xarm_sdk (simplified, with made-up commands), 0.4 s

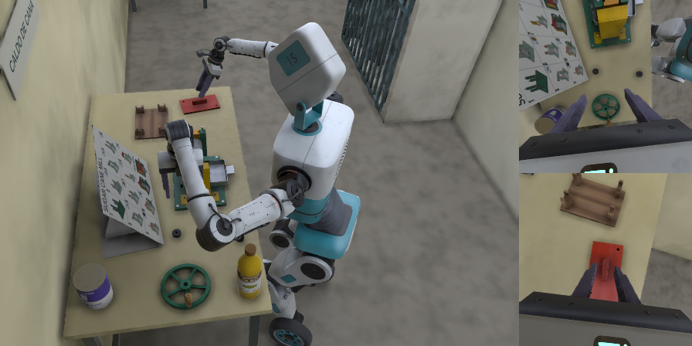R 668 -386 878, 32 27 -91, 64 -77 0, 42. L 359 330 1086, 0 0 -100, -86 -50 0, 90. Base. Camera -179 1175 2251, 22 -64 -73, -93 -37 4
right.set_servo_cartesian([667.6, -386.2, 878.4, -179.9, -24.8, 39.8])
right.set_gripper_position(276)
left.set_servo_cartesian([359.2, 329.6, 1085.9, -179.9, 0.0, -59.7])
left.set_gripper_position(600)
base.move(0.0, 0.0, 0.0)

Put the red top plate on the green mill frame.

right.set_servo_cartesian([667.7, -386.0, 869.6, -180.0, -24.8, 39.8])
left.set_servo_cartesian([359.3, 329.6, 1085.8, -180.0, -0.1, -59.7])
